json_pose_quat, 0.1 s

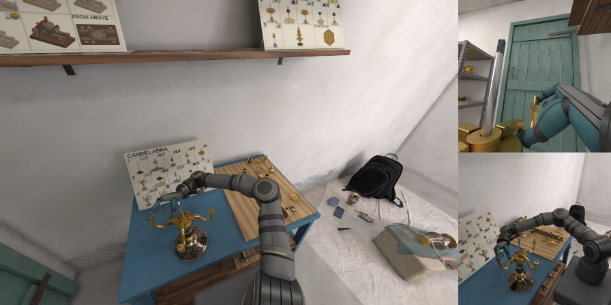R 388 251 196, -75 48 -45, 14 79 60, 42, tips 13 2 105, 12 75 106, 6 37 53. Base. Camera 22 128 709, 76 -29 -59, -36 -93 0
{"arm": {"position": [0.388, 0.251, 0.196], "rotation": [0.416, 0.071, -0.850, -0.316], "gripper": 0.042, "thumb": [0.013, 0.002, 0.105], "index": [0.012, 0.075, 0.106], "middle": [0.006, 0.037, 0.053]}, "base": [0.000, 0.000, 0.000]}

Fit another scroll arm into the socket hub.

{"arm": {"position": [0.388, 0.251, 0.194], "rotation": [0.416, 0.070, -0.850, -0.317], "gripper": 0.027, "thumb": [0.013, 0.027, 0.103], "index": [0.013, 0.053, 0.104]}}
